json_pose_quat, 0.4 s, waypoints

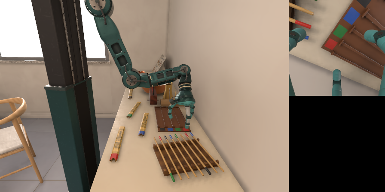R 469 49 72, -1 3 -100, -28 96 3, 109, tips 0 -67 153, 53 30 152, -52 30 152. Base. Camera 406 -682 460, -18 92 -35, 98 19 1
{"arm": {"position": [0.469, 0.049, 0.072], "rotation": [0.004, 0.139, -0.990, -0.015], "gripper": 0.109, "thumb": [0.000, -0.067, 0.153], "index": [0.053, 0.030, 0.152], "middle": [-0.052, 0.030, 0.152]}, "base": [0.000, 0.000, 0.000]}

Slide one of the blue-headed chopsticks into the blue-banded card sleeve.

{"arm": {"position": [0.486, 0.018, 0.078], "rotation": [0.002, -0.003, -0.999, -0.034], "gripper": 0.076, "thumb": [0.000, -0.053, 0.153], "index": [0.037, 0.021, 0.152], "middle": [-0.036, 0.021, 0.152]}}
